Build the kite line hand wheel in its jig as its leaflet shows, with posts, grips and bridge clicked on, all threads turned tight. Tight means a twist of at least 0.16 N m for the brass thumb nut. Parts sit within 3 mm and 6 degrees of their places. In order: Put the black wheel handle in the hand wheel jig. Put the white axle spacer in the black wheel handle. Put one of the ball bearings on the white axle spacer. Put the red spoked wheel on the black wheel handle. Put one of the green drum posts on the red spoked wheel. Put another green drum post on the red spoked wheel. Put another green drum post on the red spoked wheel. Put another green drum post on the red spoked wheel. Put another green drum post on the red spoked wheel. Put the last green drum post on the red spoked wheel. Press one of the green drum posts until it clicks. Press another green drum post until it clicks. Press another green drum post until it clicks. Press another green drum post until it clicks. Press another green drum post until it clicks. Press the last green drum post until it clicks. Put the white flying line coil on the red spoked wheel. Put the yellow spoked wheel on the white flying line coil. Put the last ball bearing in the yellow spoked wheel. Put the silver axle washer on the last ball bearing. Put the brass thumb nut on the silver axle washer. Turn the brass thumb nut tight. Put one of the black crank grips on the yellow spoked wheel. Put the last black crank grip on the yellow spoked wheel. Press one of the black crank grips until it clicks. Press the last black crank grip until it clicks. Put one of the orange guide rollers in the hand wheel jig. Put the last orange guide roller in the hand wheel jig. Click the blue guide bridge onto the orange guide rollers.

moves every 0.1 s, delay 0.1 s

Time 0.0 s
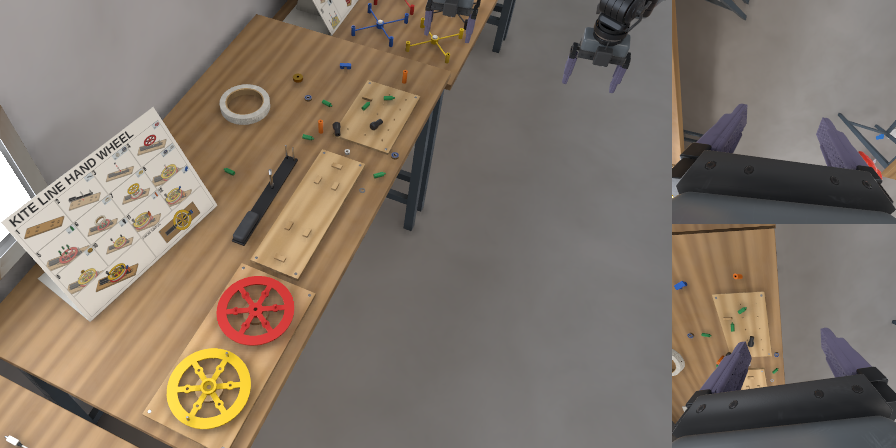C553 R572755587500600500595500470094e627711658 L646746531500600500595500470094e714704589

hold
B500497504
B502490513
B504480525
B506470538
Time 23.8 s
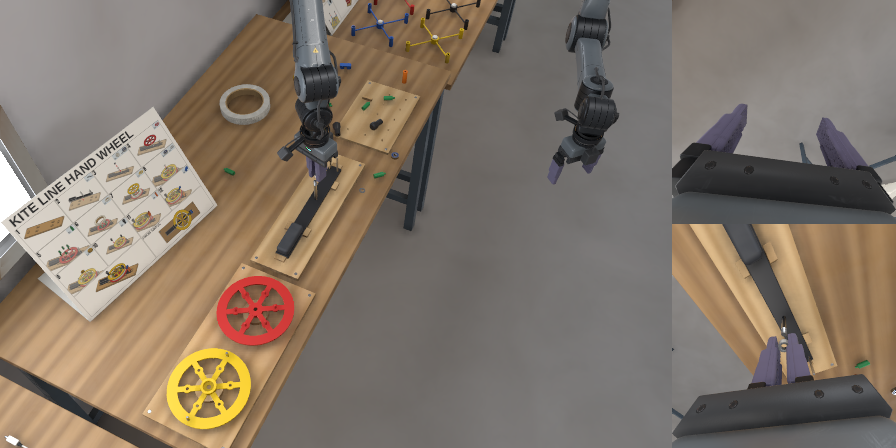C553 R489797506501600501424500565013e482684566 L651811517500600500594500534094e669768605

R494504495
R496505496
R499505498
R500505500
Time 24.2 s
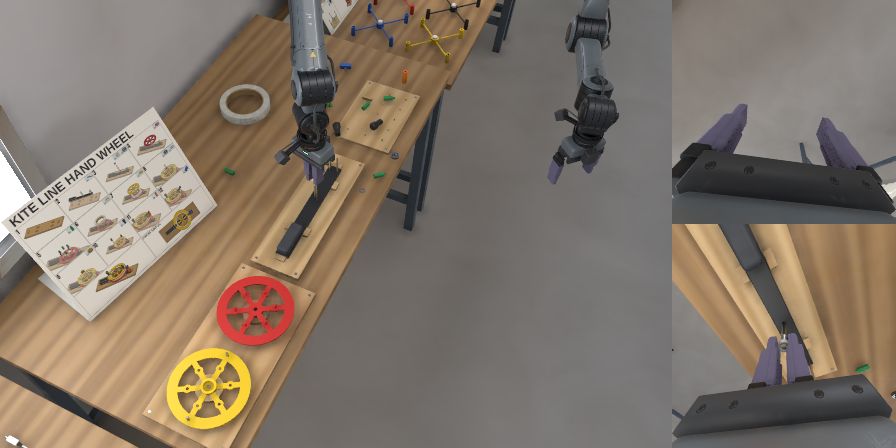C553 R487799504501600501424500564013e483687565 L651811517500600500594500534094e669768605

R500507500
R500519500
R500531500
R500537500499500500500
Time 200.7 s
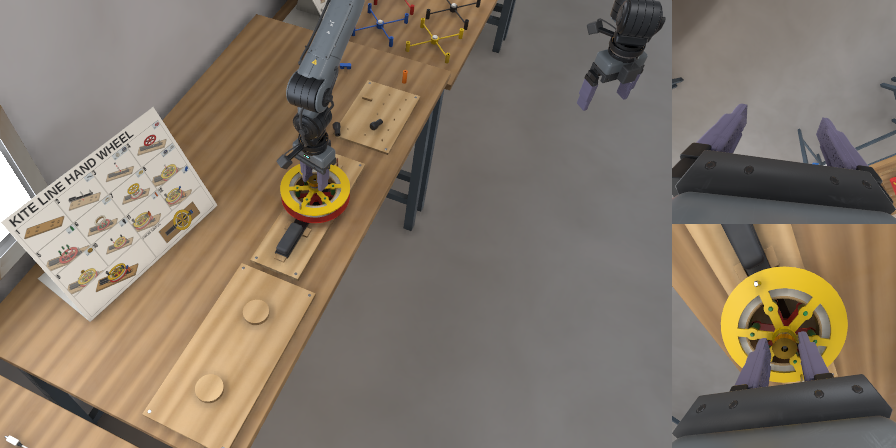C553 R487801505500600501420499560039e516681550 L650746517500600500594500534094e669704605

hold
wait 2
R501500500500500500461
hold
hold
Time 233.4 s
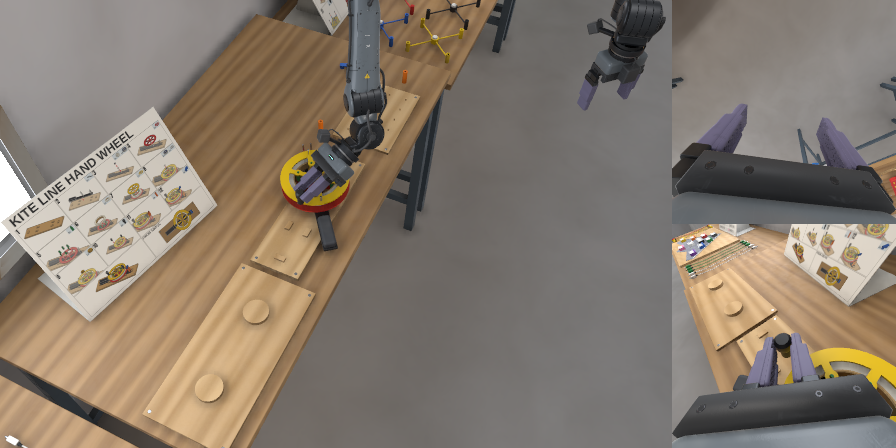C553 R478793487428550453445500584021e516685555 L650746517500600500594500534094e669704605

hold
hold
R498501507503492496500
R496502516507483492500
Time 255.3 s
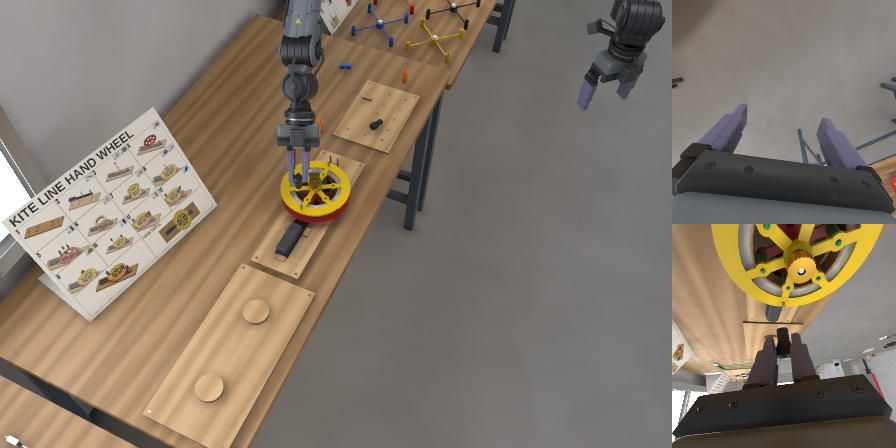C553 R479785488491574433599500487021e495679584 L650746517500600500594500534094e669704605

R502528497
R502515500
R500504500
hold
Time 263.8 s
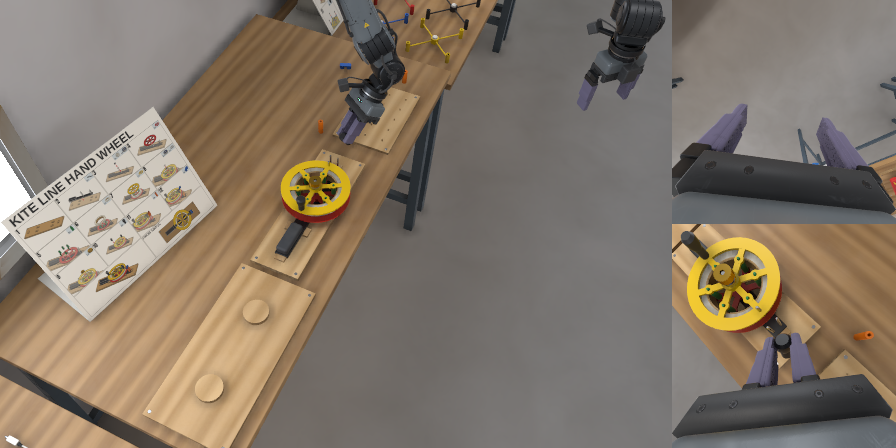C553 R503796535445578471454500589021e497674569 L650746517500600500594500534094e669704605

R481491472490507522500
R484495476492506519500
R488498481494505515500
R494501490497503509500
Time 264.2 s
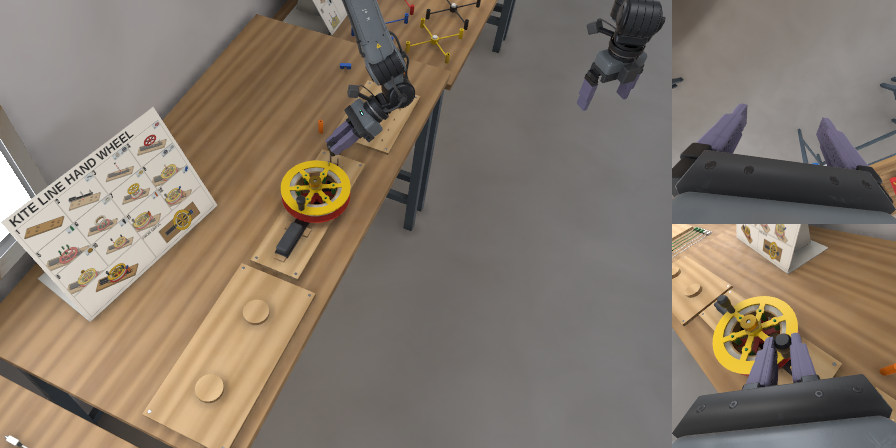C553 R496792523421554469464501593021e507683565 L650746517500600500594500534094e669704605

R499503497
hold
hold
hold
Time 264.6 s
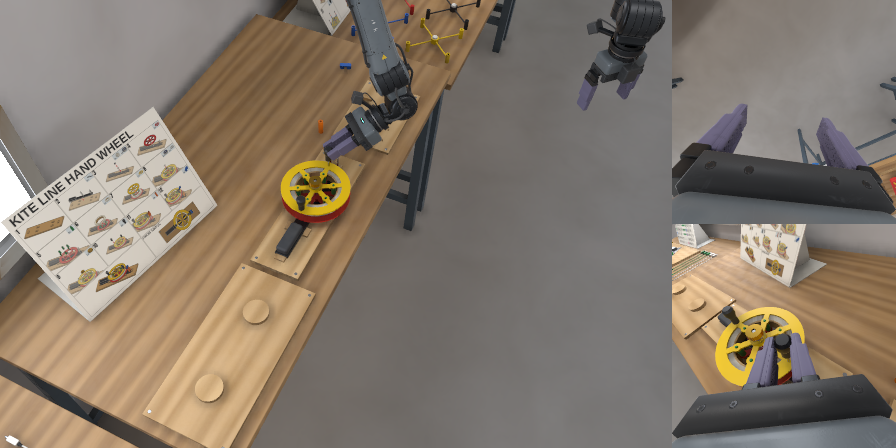C553 R495793522418549470466500594021e509685565 L650746517500600500594500534094e669704605

R500502501
R500504501501500499500
R500506500
R499505500
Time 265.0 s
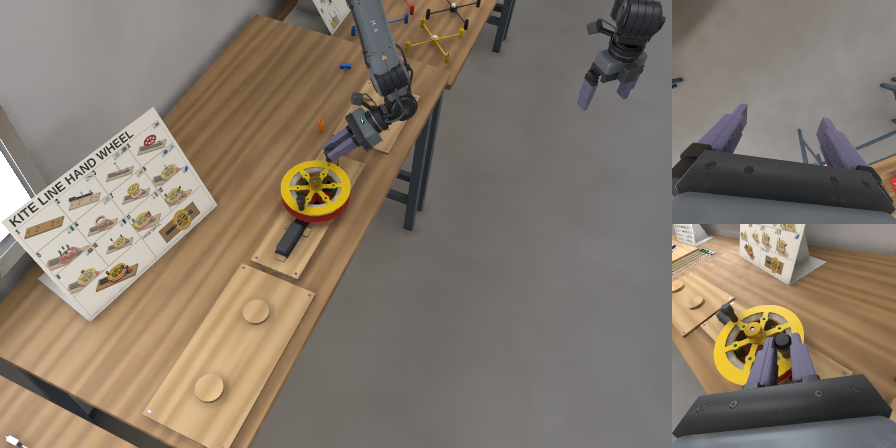C553 R495794522419550470466500594021e510686565 L650746517500600500594500534094e669704605

R500505500
R501506500
R501507500
R500508500
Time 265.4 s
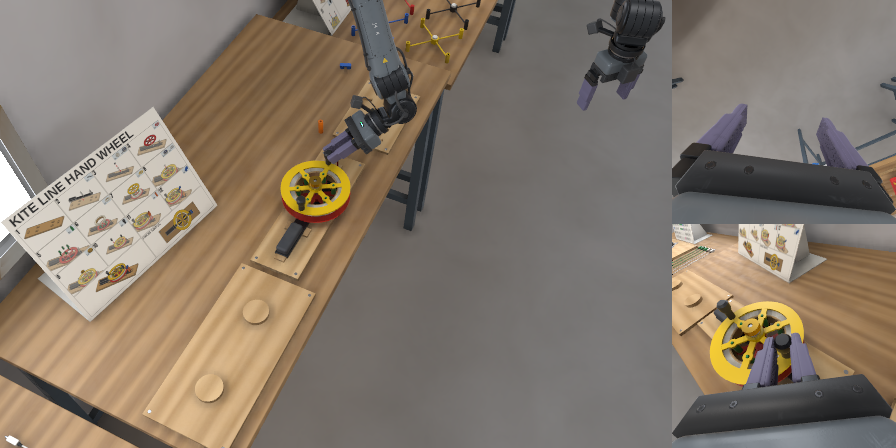C553 R495797522419550470465500594021e512688565 L650746517500600500594500534094e669704605

R500506500
hold
hold
hold
R500499500500500500510
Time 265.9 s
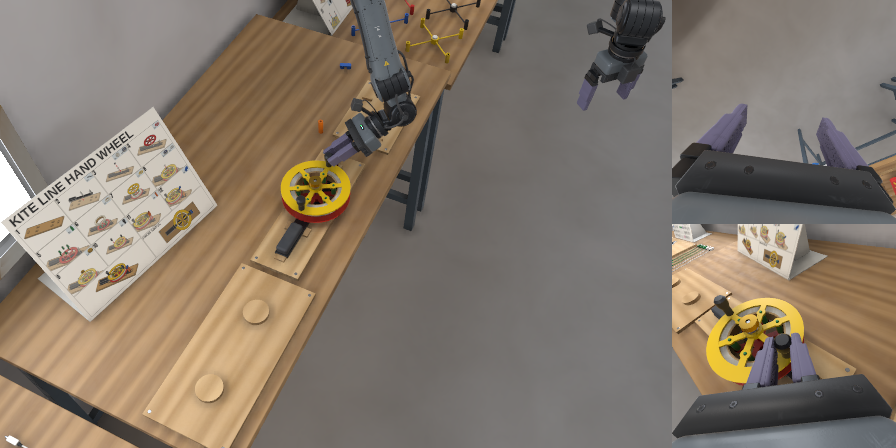C553 R495799522419550470465500594021e513689565 L650746517500600500594500534094e669704605

hold
R499500500
hold
hold
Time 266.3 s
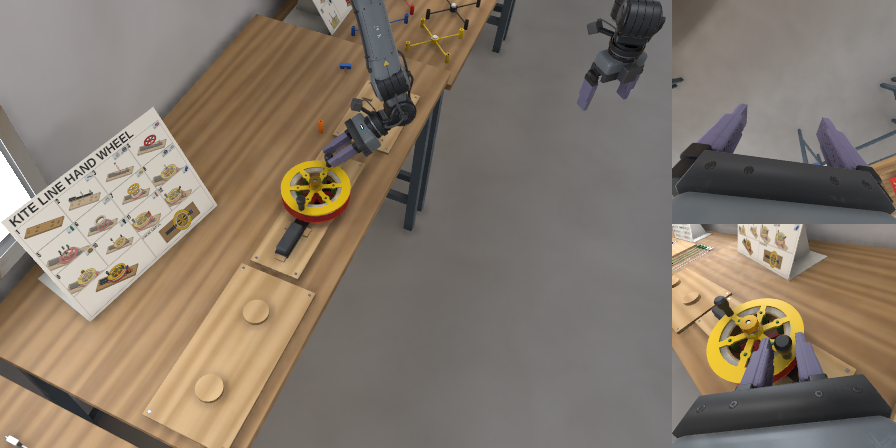C553 R495799522419550470465500594031e513689565 L650746517500600500594500534094e669704605

hold
R500491500
R500475500
R498460498501499499500
R496451494502497496500
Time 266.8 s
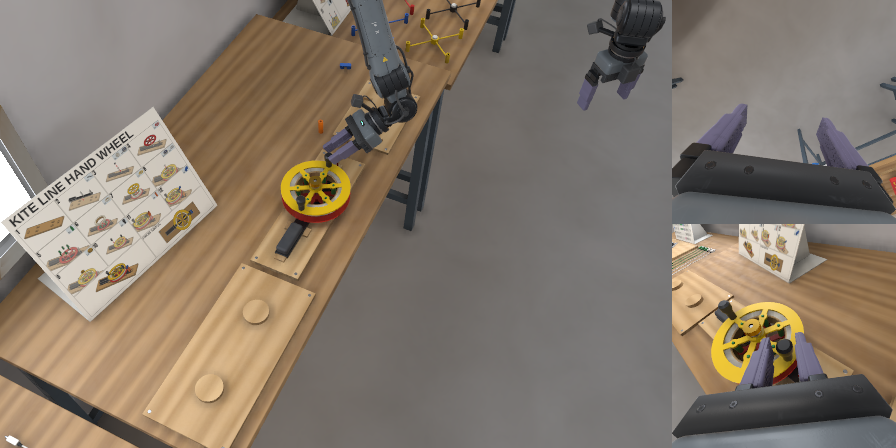C553 R495791522419550470465500594031e505682566 L650746517500600500594500534094e669704605

R493454486504492491475
R488468477507487485500
R487480472510484481500
R487485471512483480500
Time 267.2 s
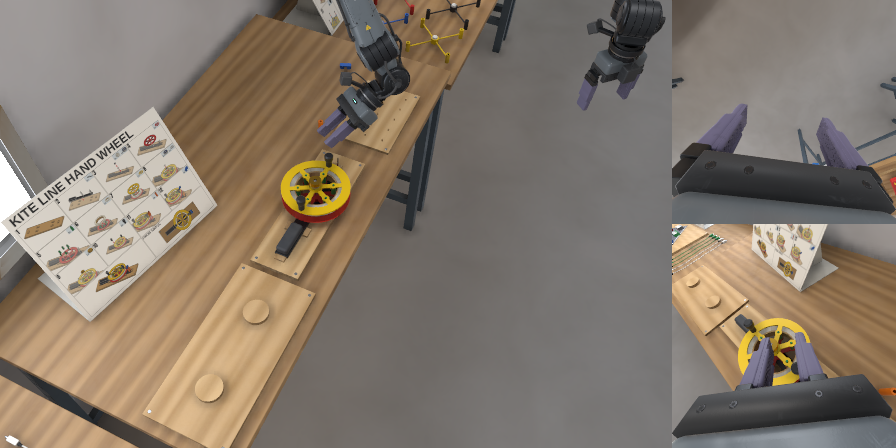C553 R491775515434566464452499588031e490660566 L650746517500600500594500534094e669704605

R487487471513483481500
R487487471515483481500
R487487472516483482500
R486487471517484484500
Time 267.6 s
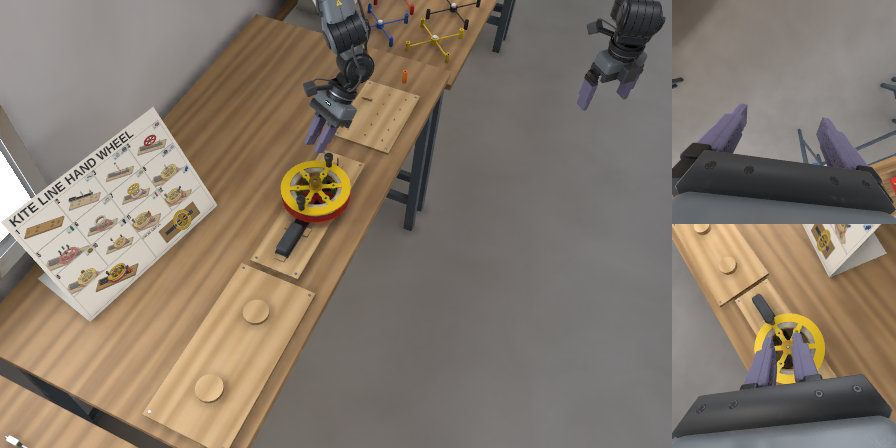C553 R486769502465588467431499572010e485644564 L650746517500600500594500534094e669704605

R487488473517484485500
R488488474516485487500
R489489477515487489500
R493492482513490492500
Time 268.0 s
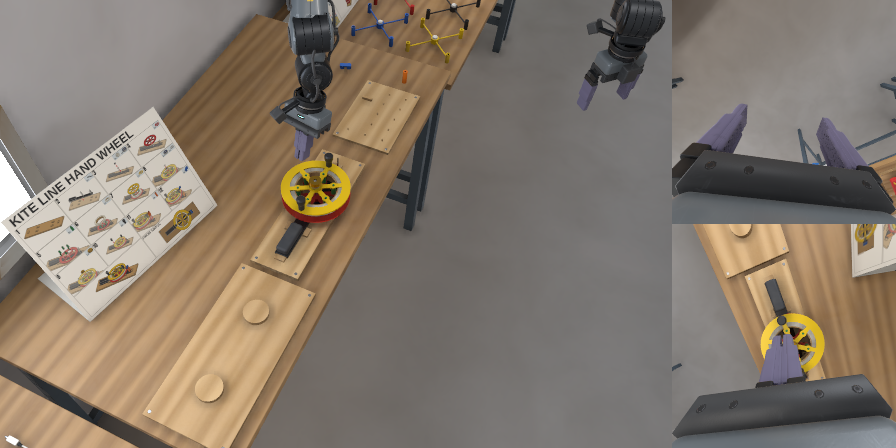C553 R479763490490598485416499554002e490650557 L650746517500600500594500534094e669704605

R495495487511492494500
R496496490509493495500
R498497494505496498500
R499498498
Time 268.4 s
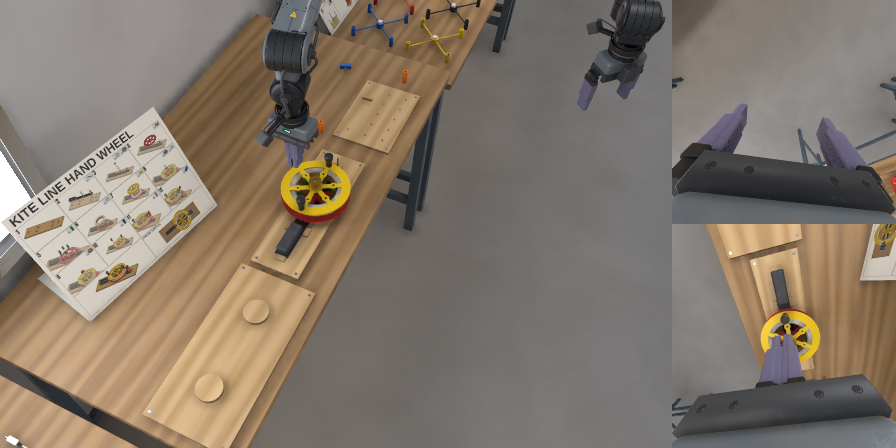C553 R478761484501600499410501544002e502657544 L650746517500600500594500534094e669704605

hold
R498500500500500500500
hold
hold
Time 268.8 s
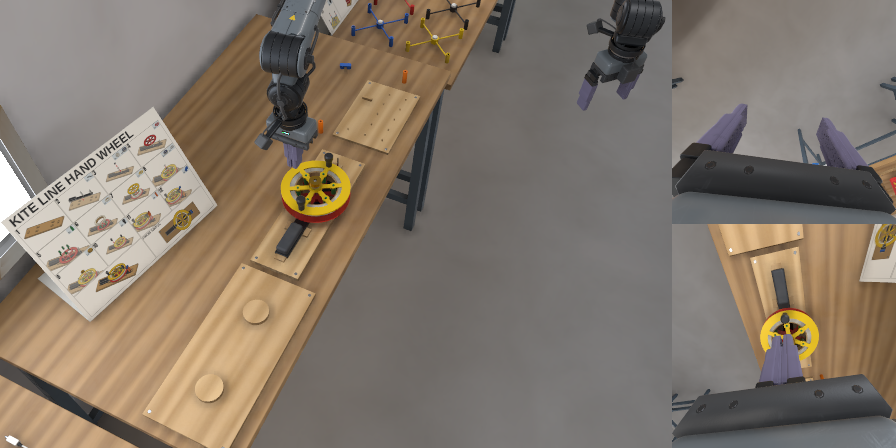C553 R477760484500600500410500543002e502657544 L650746517500600500594500534094e669704605

R500501500
R500504500e499501500 L500504500e500503500
R500510500e499507500 L500510500e500510500
R499517500e499516501 L500517501e500517500
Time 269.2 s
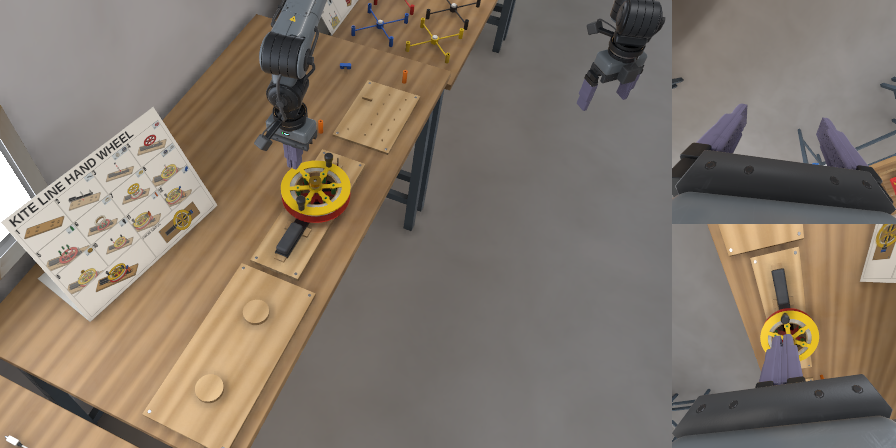C553 R477762484500600500410500543002e502658544 L650747517500600500594500534094e669706605

R500522500e501522500 L500522501e500521500
R500527500e504525497 L500527500e500521501
R500524500e503523498 L500524499e500521500
R500522500e501522500 L500521500e500521500
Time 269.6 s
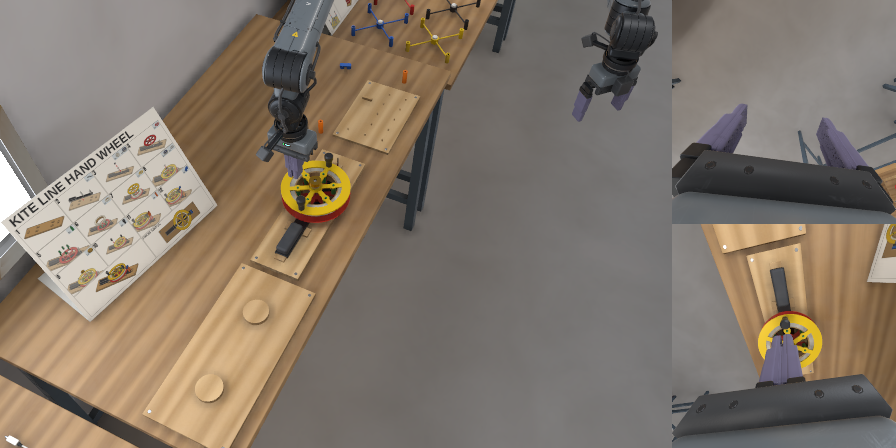C553 R477772484500600500410500543002e503668543 L650758517500600500594500534094e669715605

R499520500e500521501 L500520500e500521500
R500520500e499520500 L500520500e500520500
R500521500e500520500 L500520500e500520500
R500521499e501521500 L500521500e500520500
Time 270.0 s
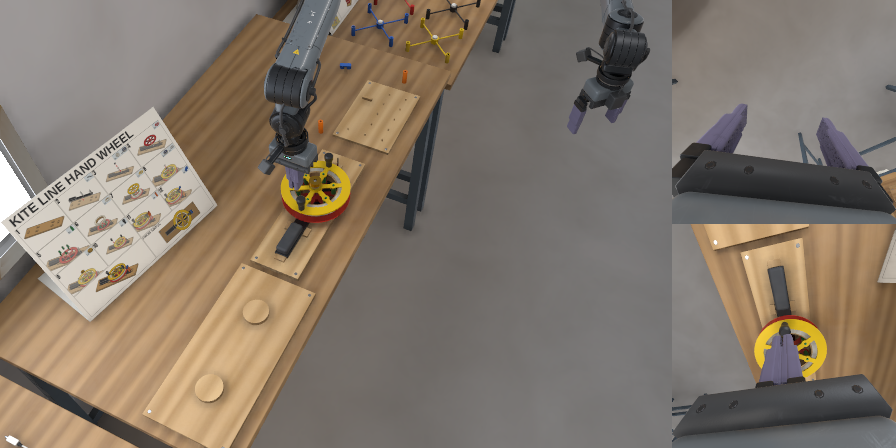C553 R477782484500600500410500543002e504678543 L650767517500600500594500534094e669724605

R501520500e500520500 L500520500e500520500
R500519500e499519501 L500519500e500520500
R500518500e498519502 L500518500e500520500
R500514500e495516503 L500514500e500520499
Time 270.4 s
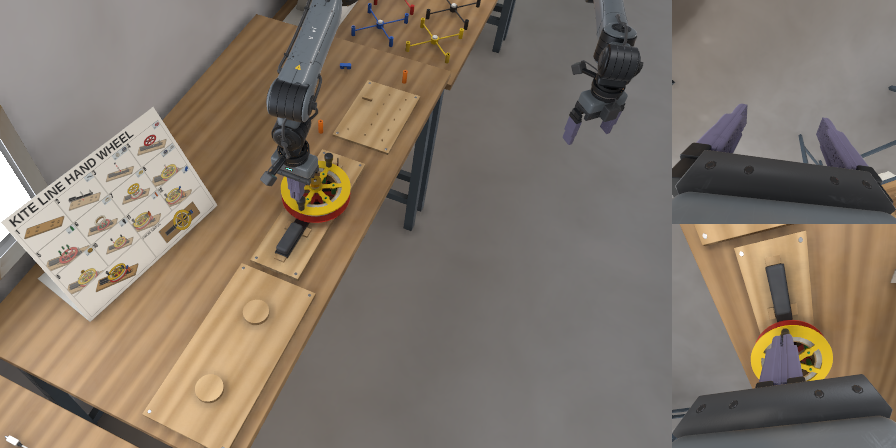C553 R477790484500600500410500543002e503686543 L650776517500600500594500534094e669733605

R500508500e495510503 L500508500e500513499
hold
hold
hold
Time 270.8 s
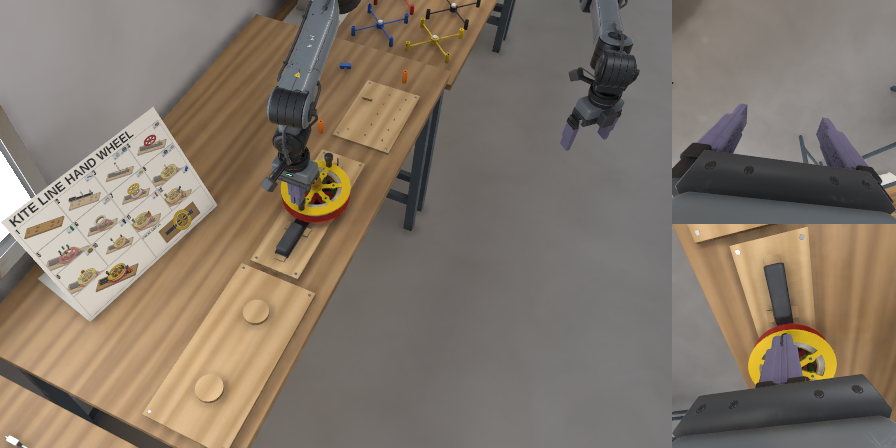C553 R477793484500600500410500543002e502689544 L650779517500600500594500534094e669736605

hold
hold
R499503500
R499506499
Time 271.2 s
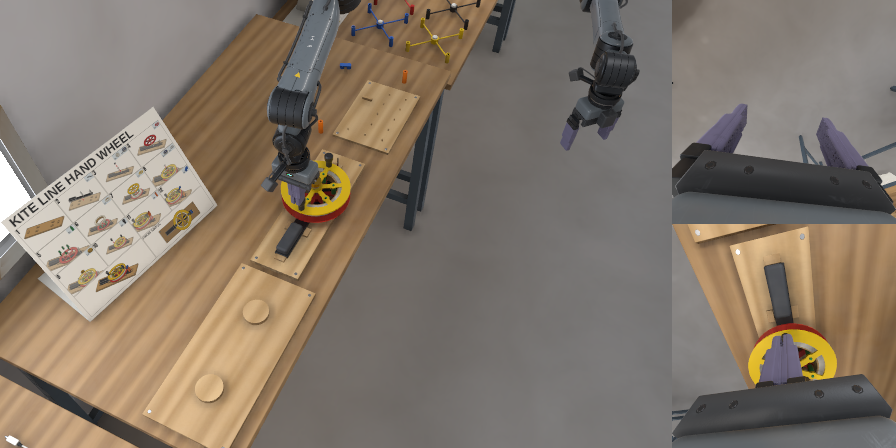C553 R477793484500600500410500543002e503689544 L650779517500600500594500534094e669736605

R500508497
R499509496
R500509499
R503510503
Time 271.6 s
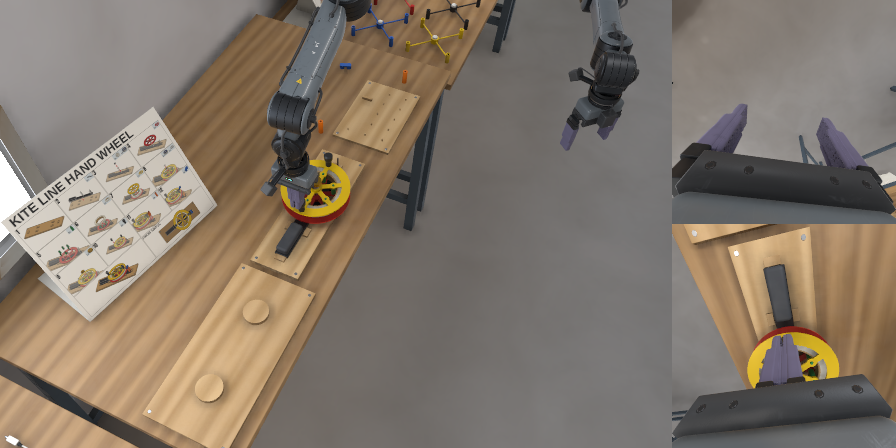C553 R477796483500600500410500543002e508692539 L650779517500600500594500534094e669736605

R505512506
R506514507
R505514505
R504513504
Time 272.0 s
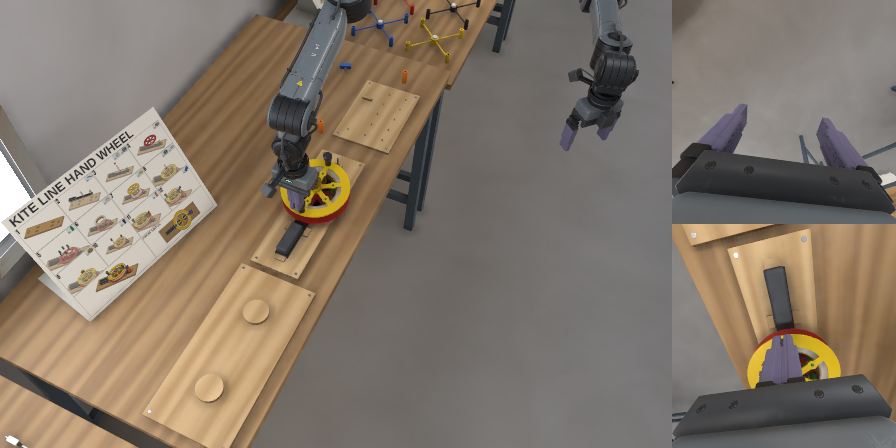C553 R477797483500600500410500543002e508692540 L649779517500600500594500534094e669736605

R505513504
R505512505
R504507504
R502502503
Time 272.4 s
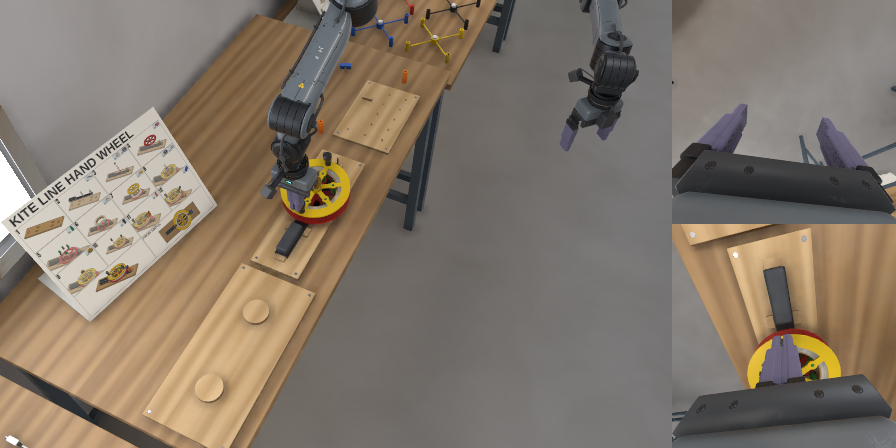C553 R477797483500600500410500543002e509692539 L650779517500600500594500534094e669736605

R501498503
R501494503
R501492503
R501492504
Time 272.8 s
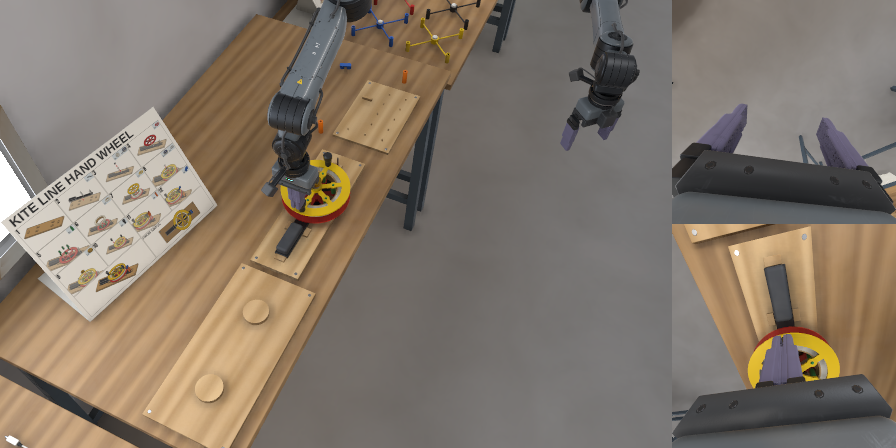C553 R477795484500600500410500543002e504690542 L650779517500600500594500534094e669736605

R506496514
R511499526e468489535
R516499537e466481539
R520499542499500500500
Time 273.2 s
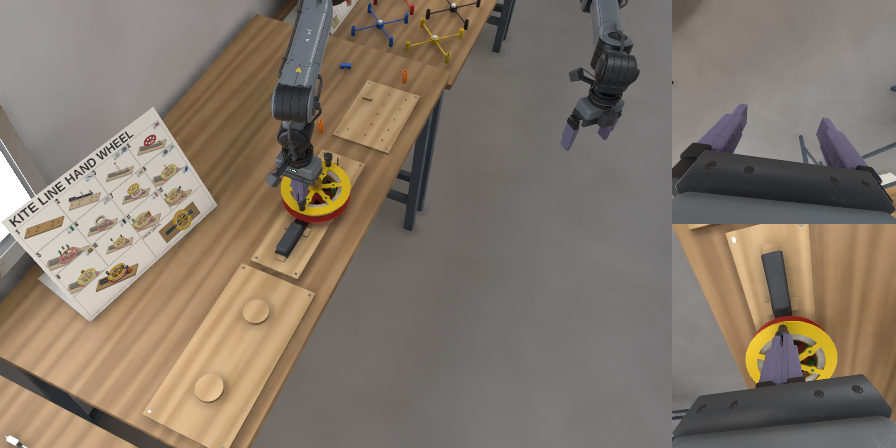C553 R481794492500600500410500543002e491684556 L650779517500600500594500534094e669737605

R524500547
R527500554
R527500555501500499500
R523501547
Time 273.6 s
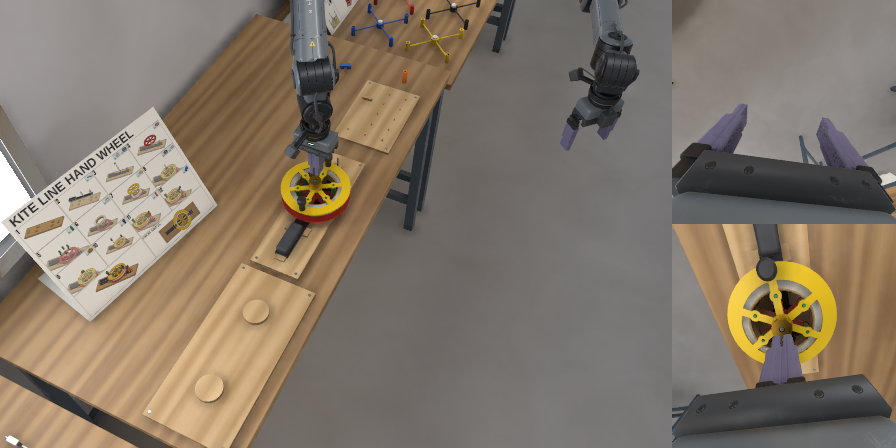C553 R491793514499600499410499543002e483666564 L650779517500600500594500534094e669737605

R516502532
R507504516
R502506505
R502508502
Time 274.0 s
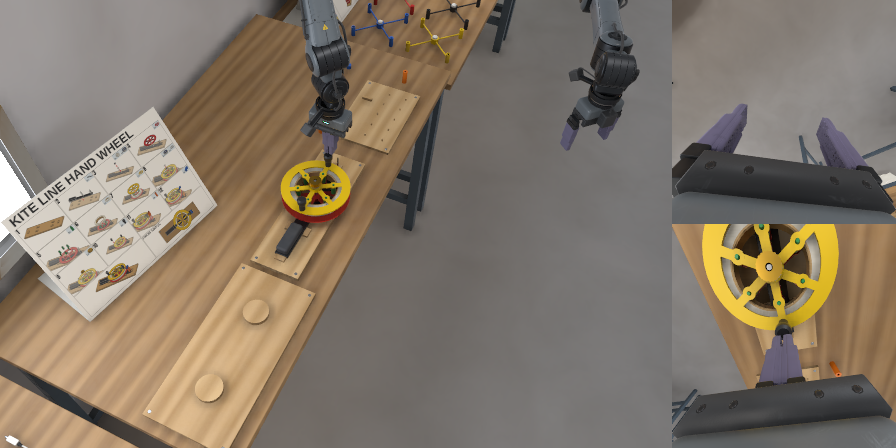C553 R497794525499600500410500543002e483663564 L650779517500600500594500534094e669737605

R502508504
R502508505
R501508504
R502510505
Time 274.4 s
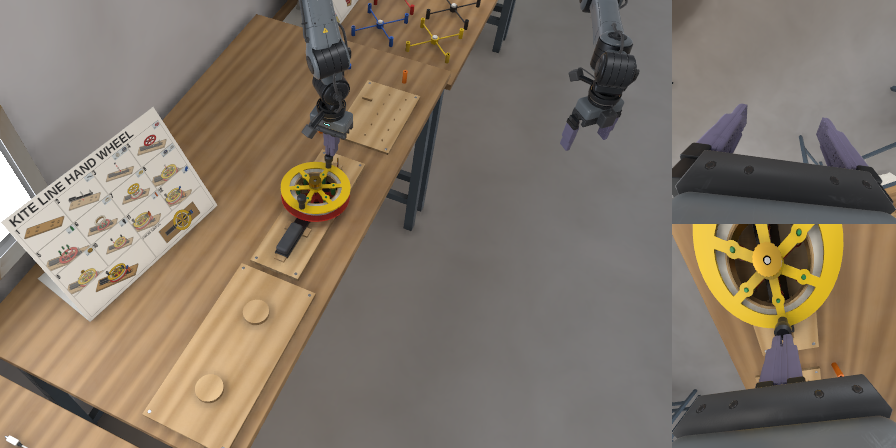C553 R497797526500600499410500543002e483664565 L650779517500600500594500534094e669736605

R502511506
R503510508
R504510509
R503510508
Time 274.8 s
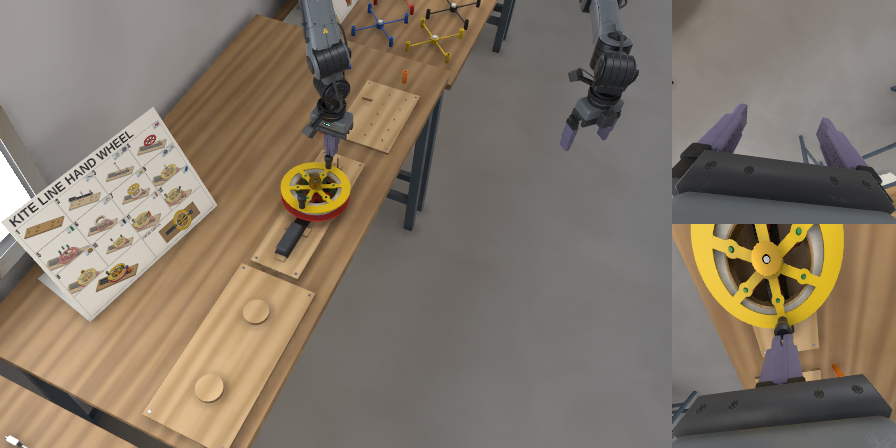C553 R497797526499600498410500543002e483664565 L650779517500600500594500534094e669737605

R503508506
R502504504
R500500501
R499496499
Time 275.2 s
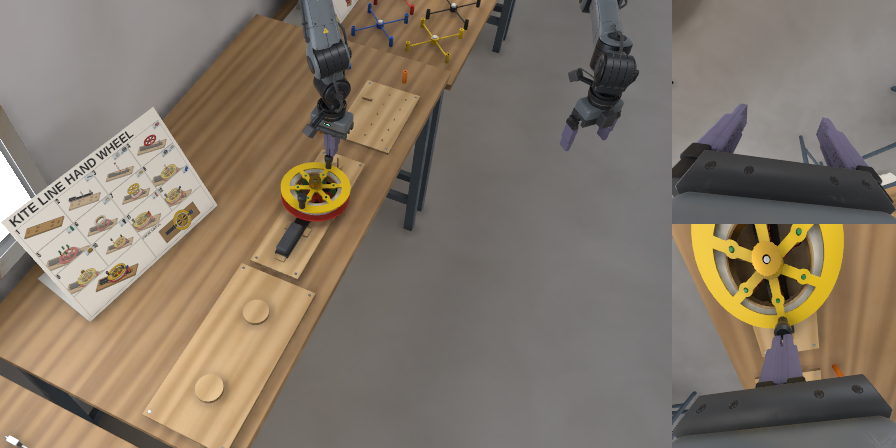C553 R497797526499600499410500543002e483664565 L650779517500600500594500534094e669737605

R499493498
R498491496
R499492497
hold
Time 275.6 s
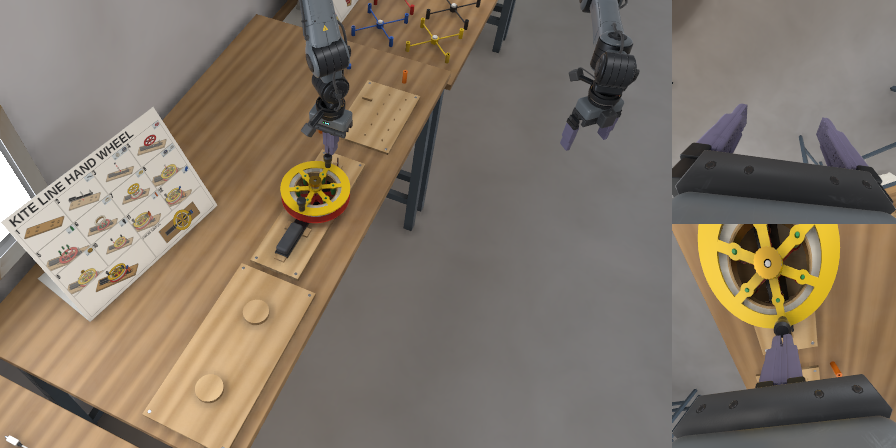C553 R497794525500600500410500543002e483661564 L650779517500600500594500534094e669737605

hold
hold
R498499511500497500500
R495500525500494500500
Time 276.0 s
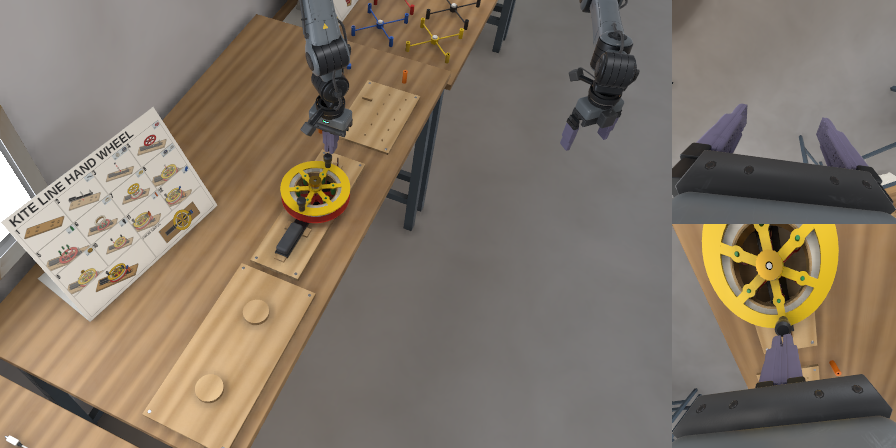C553 R497793526500600500410500543002e483660564 L650779517500600500594500534094e669737605

R493506538500491500500
R492511546500488500524
R492513550500487500500
R492514550500488500500
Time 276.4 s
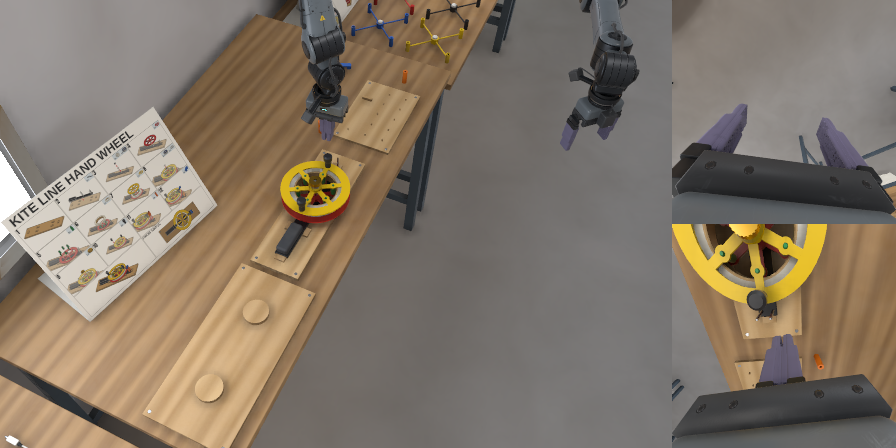C553 R494796543500600500404500528002e483655565 L650779517500600500594500534094e669737605

R492514550500488500500
R492514549500488500500
R493512542500489500500
R495509533500492500500
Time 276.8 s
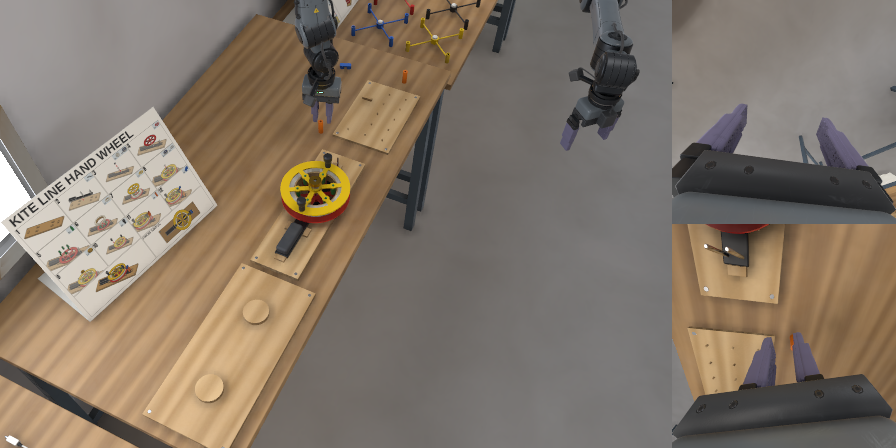C553 R490802565499600500401499510026e482658566 L650779517500600500594500534094e669737605

R496506518500496500500
R498504505
R500502500
hold
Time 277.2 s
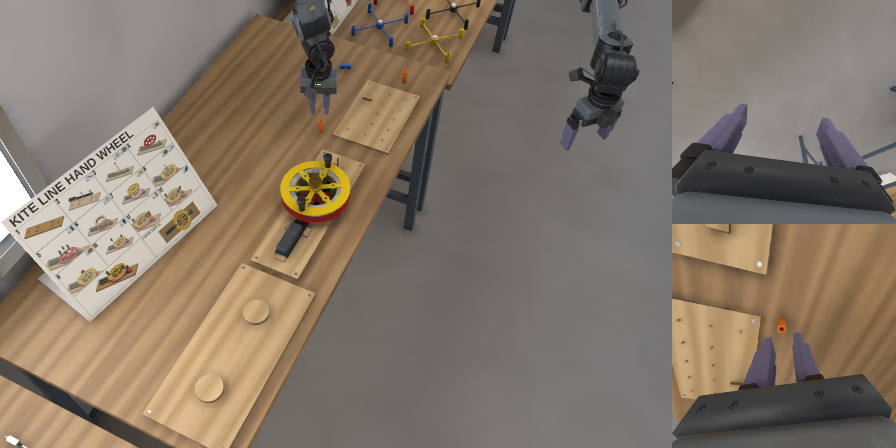C553 R489805571500600500400500505026e482660567 L650779517500600500594500534094e669737605

hold
hold
R501513499
R502525499
R502525501499500499500
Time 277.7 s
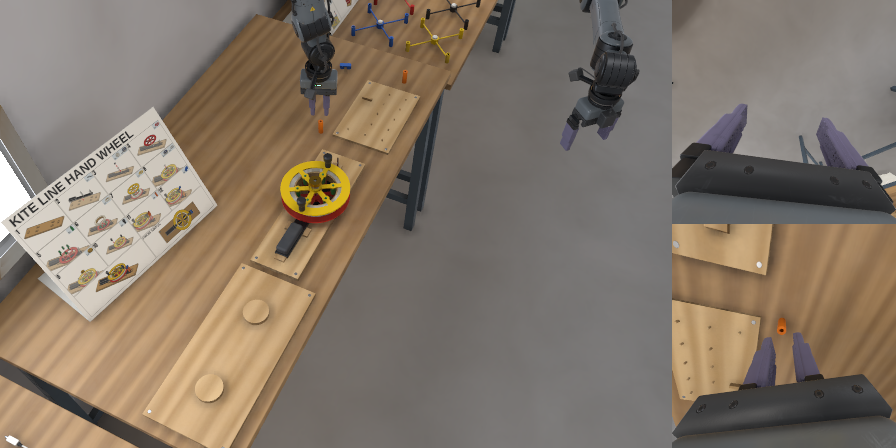C553 R489809571500600500400500505026e481665568 L650779517500600500594500534094e669737605

R500518500
R499509500
hold
hold
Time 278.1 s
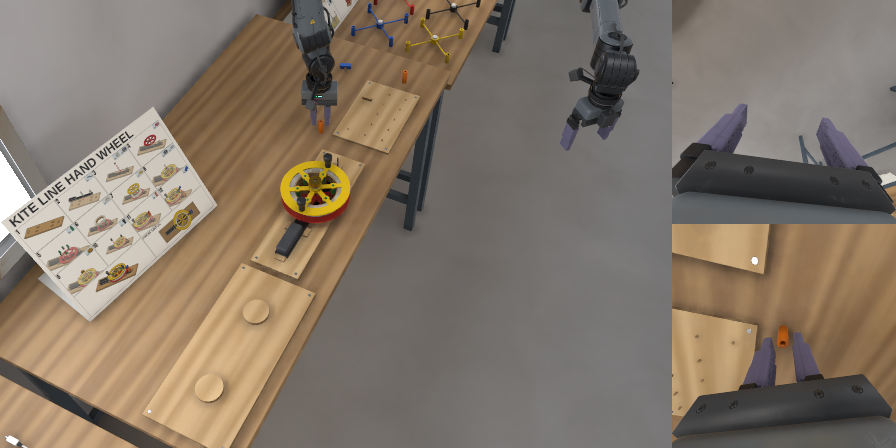C553 R490815571501600499400501505026e481670570 L650779517500600500594500534094e669737605

R500500500500500500474
hold
hold
hold
hold
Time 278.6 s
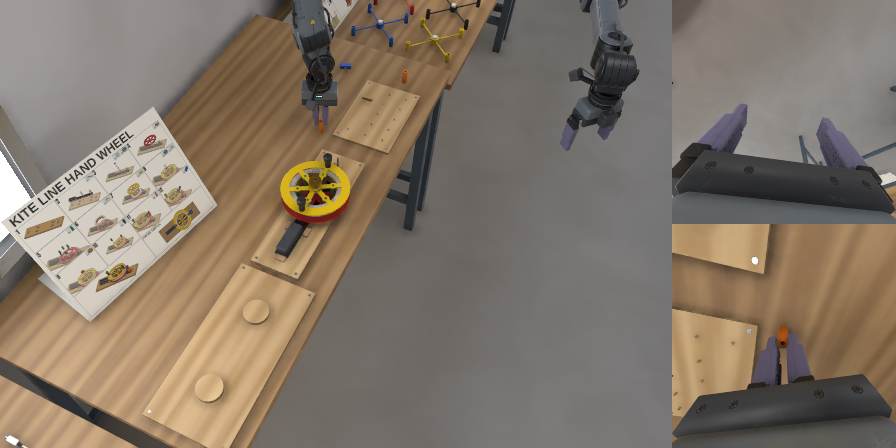C553 R490815571501600499400501505012e481670570 L650779517500600500594500534094e669737605

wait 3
R500498500 L500498500
R500493500e500493500 L500493500e500493500
R499486500e500486500 L500486500e500485500
R499480500e500480500 L500480499e500480500
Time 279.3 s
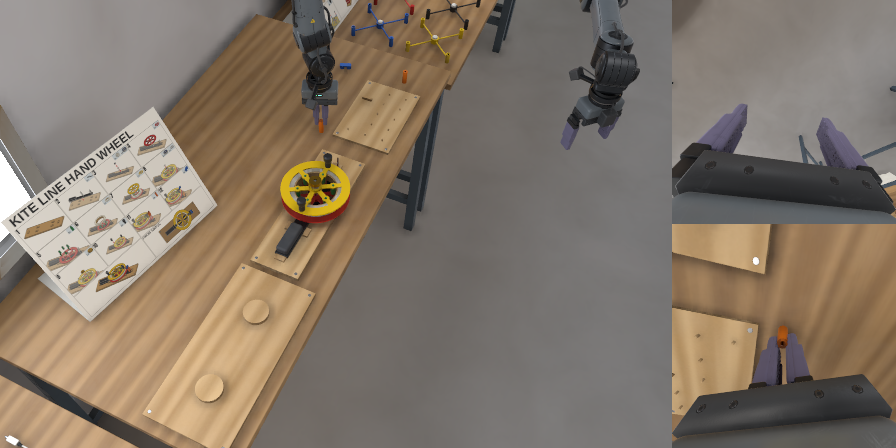C553 R490813571501600499400501505012e481666570 L650776517500600500594500534094e669733605

R500476499e500476499 L500476500e500479499
R500476500e500476499 L500476500e500479500
R500477500e500477499 L500478500e500479500
R501479500e500479500 L500479500e500479500
